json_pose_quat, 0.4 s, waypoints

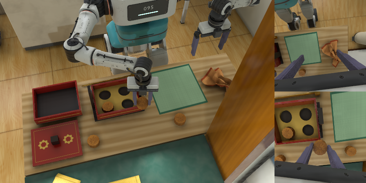R 514 -138 114, 1 0 -100, 29 96 1, 53. L 390 215 228, 0 0 -100, 0 100 0, 128. Base. Camera 1152 -358 1227, -53 16 -84, 28 96 1
{"right": {"position": [0.514, -0.138, 0.114], "rotation": [0.004, 0.148, 0.989, 0.002], "gripper": 0.053}, "left": {"position": [0.390, 0.215, 0.228], "rotation": [0.000, -0.001, -1.000, 0.000], "gripper": 0.128}, "base": [0.000, 0.000, 0.000]}

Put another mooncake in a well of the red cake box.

{"right": {"position": [0.453, -0.188, 0.095], "rotation": [0.000, 0.148, 0.989, 0.001], "gripper": 0.050}, "left": {"rotation": [0.000, -0.001, -1.000, -0.001]}}
